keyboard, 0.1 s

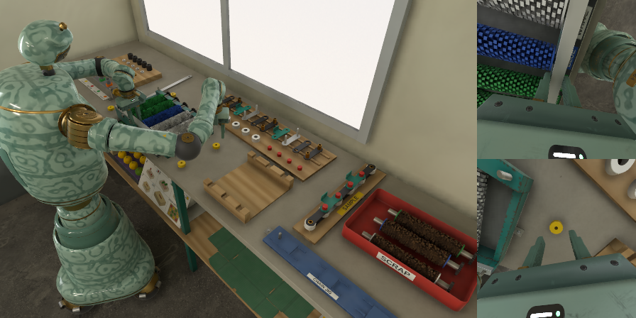R -108 820 1095, -2 100 -2, 100 2 -4, 48. L -470 823 1221, 2 100 -3, -72 0 -70, 24. Base. Camera 888, -1 66 75, 100 2 0

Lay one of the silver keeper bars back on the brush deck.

L> z13
